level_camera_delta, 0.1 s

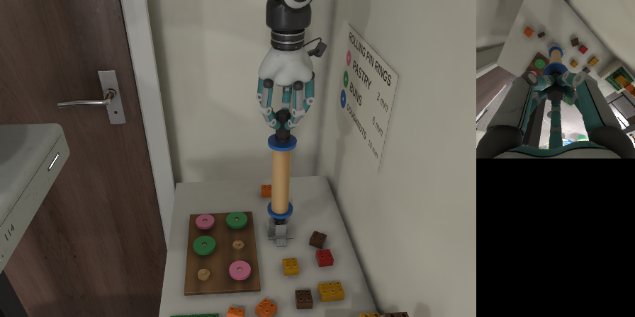R 81 390 702, 0 100 0, -22 0 -98, 23, tips 0 -17 146, 17 -6 146, 12 15 146, -12 18 146, -18 -5 147. Base. Camera 1444, -2 57 82, 100 3 0

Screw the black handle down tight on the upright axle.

R500500500500552500485t500509495i488506492m488488491r508488493l515505492
